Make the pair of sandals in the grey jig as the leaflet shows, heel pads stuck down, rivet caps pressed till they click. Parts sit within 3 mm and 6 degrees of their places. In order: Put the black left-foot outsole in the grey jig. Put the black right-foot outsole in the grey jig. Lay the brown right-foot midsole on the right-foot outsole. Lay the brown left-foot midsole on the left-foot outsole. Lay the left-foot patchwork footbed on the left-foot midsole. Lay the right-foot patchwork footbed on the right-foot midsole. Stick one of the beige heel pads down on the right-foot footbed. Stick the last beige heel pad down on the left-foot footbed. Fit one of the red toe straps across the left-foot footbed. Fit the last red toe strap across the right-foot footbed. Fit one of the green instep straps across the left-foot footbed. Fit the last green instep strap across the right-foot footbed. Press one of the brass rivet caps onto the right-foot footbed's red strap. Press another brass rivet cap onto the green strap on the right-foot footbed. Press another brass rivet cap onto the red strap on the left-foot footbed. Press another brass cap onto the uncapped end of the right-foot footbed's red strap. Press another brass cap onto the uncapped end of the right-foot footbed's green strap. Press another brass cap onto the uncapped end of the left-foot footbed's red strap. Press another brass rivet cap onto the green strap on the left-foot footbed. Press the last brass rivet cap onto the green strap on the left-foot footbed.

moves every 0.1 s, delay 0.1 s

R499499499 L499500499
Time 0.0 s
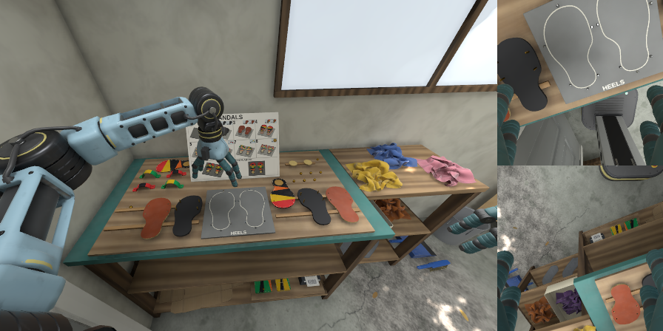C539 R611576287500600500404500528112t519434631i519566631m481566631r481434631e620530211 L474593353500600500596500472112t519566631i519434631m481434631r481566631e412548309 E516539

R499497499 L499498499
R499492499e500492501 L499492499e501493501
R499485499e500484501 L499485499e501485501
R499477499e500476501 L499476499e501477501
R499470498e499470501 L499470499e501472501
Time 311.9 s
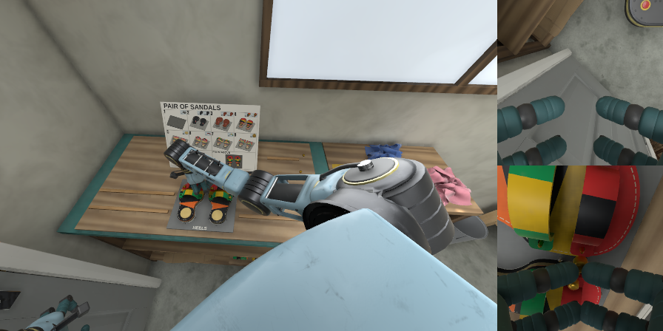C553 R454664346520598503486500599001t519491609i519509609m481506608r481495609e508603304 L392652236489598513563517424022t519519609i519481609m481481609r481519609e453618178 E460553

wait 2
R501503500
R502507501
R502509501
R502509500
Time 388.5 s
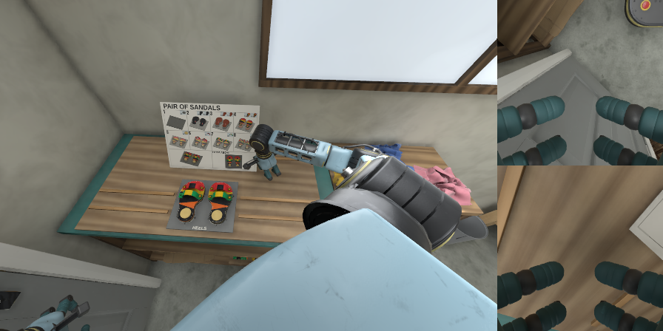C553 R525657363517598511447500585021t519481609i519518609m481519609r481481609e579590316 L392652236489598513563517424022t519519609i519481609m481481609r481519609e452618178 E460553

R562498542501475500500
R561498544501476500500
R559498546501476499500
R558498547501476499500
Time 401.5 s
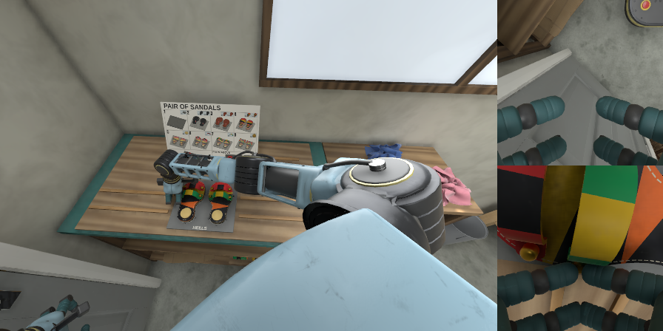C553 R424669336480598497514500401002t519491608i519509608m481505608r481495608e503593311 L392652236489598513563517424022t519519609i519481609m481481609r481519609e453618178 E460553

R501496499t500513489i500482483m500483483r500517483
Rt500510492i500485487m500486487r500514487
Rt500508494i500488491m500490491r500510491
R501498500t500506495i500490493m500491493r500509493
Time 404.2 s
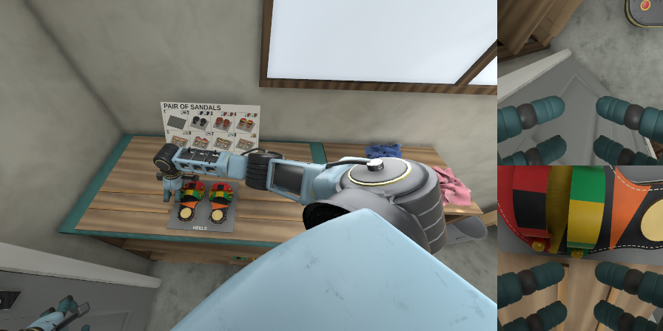C553 R428660337480598499503500400021t519481609i519519609m481519609r481481609e510595315 L393652236489598513563517424022t519519609i519481609m481481609r481519609e453618178 E460553

R554475500496542497500
R557482500495545497500
R557487500495546497500
R557492500494546497500
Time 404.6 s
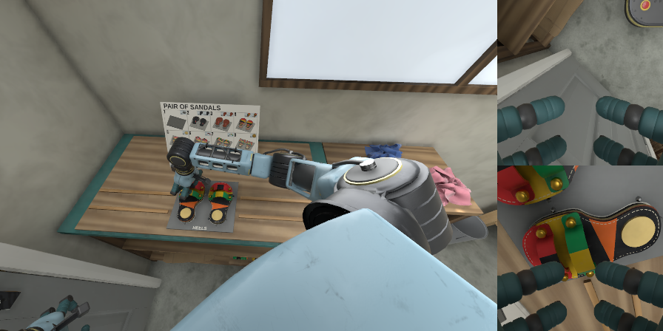C553 R446652337483598504453496412021t519481609i519519609m481519609r481481609e530601319 L392652236489598513563517424022t519519609i519481609m481481609r481519609e452618178 E460553

R557494500494546498500
R558496500494546499500
R558498500495547499500
R558499500495547500500
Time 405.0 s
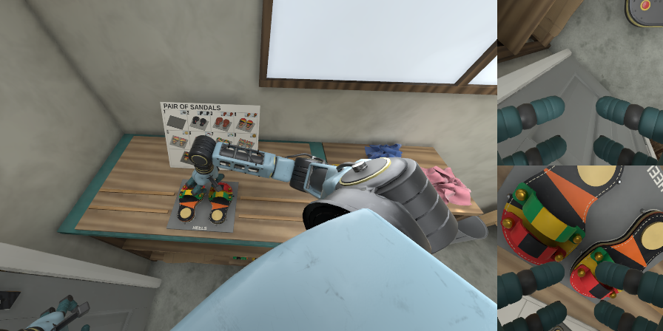C553 R463650337486599506417492446021t519481609i519519609m481519609r481481609e545604317 L392652236489598513563517424022t519519609i519481609m481481609r481519609e452618178 E460553

R557500500495546500500
R557500499495546501500
R557501499495546502500
R558501499496547502500
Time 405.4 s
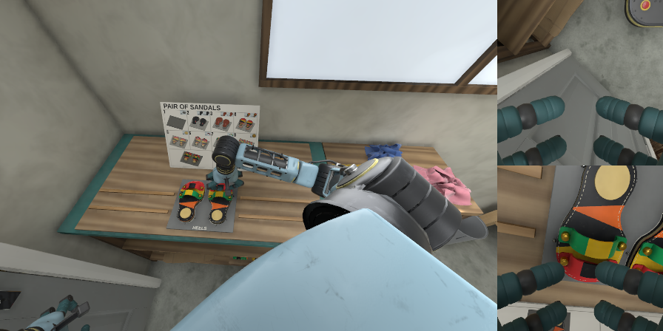C553 R481650337487599507401488493021t519481609i519519609m481519609r481481609e561605311 L392652236489598513563517424022t519519609i519481609m481481609r481519609e452618178 E460553

R558501499496547503500
R558501499497546503500
R556501500498545503500
R553501500498542503500
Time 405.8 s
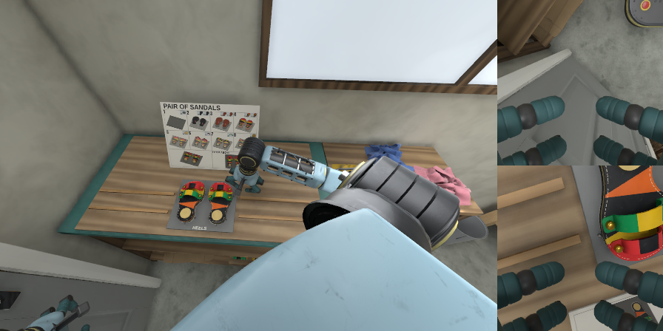C553 R497651337487599509408485537021t519481609i519519609m481519609r481481609e573604305 L392652236489598513563517424022t519519609i519481609m481481609r481519609e452618178 E460553

R547502499499538503500
R537503499500530502500
R527503499500522501500
R516502499500513500500
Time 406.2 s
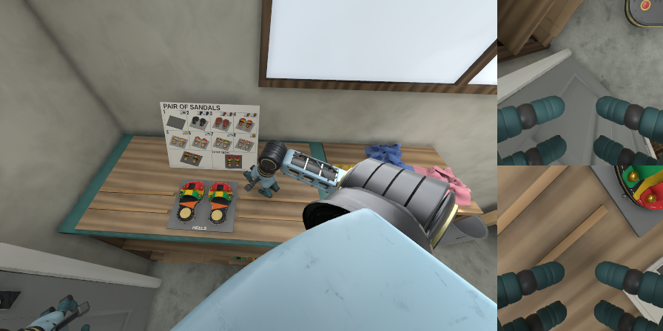C553 R511651337488598513432482572021t519481609i519519609m481519609r481481609e585601294 L392652236489598513563517424022t519519609i519481609m481481609r481519609e452618178 E460553

R508501499
hold
hold
R501500499
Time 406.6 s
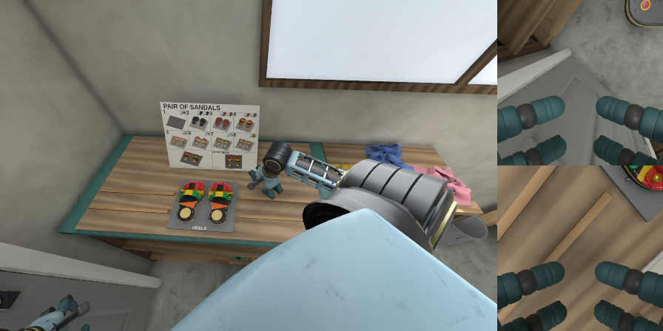C553 R513652337489598513436483575021t519481609i519519609m481519609r481481609e586601292 L392652236489598513563517424022t519519609i519481609m481481609r481519609e452618178 E460553

hold
hold
hold
hold
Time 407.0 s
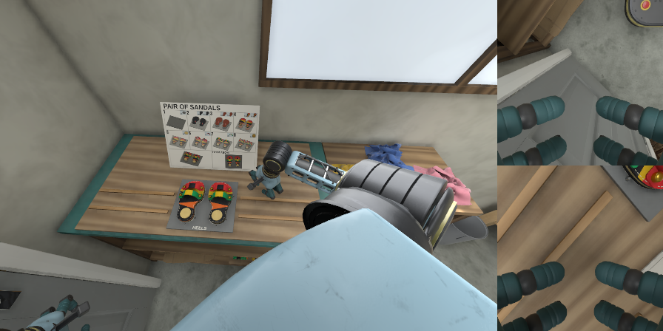C553 R513652337489599513436483575021t519481609i519519609m481519609r481481609e586601292 L392652236489598513563517424022t519519609i519481609m481481609r481519609e452618178 E460553

hold
hold
hold
hold
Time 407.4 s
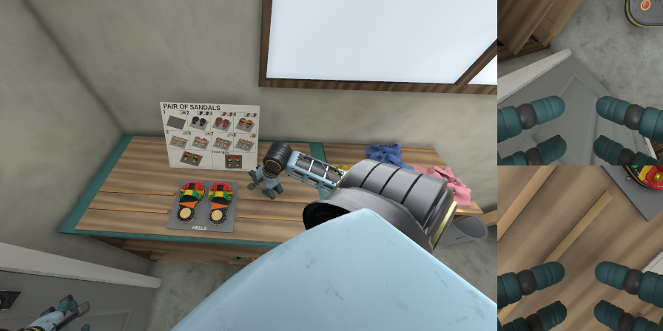C553 R513652337489599513436483575021t519481609i519519609m481519609r481481609e586601292 L392652236489598513563517424022t519519609i519481609m481481609r481519609e452618178 E460553

done
